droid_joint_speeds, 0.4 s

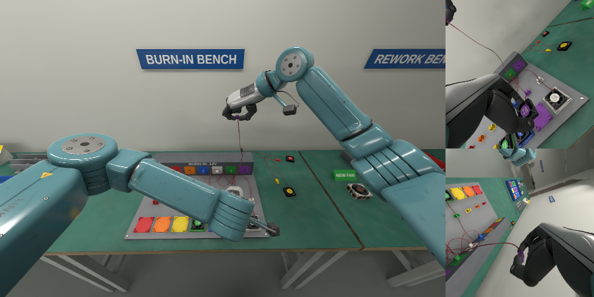R joints 90 18 -48 76 77 -77 -48, 632 -45 297, 47 5 -88, 3 100 7, 1, tips 17 34 106, 19 56 108, 7 45 63. L joints 97 7 -104 116 44 -91 110, 431 -36 75, 5 0 -100, -100 6 -5, 25, tips 15 -15 124, 16 -65 125, 7 -45 62. Torso joints 257. Base. Head 0 37. Camera 176 0 518, 80 0 -60, 0 -100 0

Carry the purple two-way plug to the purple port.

[0.02, 0.00, 0.03, -0.01, -0.08, 0.14, -0.18, 1.00, 0.000, 0.000, 0.000, 0.000, 0.000, 0.000, 0.000, 0.000, 0.000, -0.18, -0.08, -0.09, -0.17, -0.12, -0.02, 0.12, 0.90, 0.000, 0.000, 0.000, 0.000, 0.000, 0.000, 0.000, 0.000, 0.000, 0.000, 0.000, 0.000, 0.000, 0.00, 0.00]
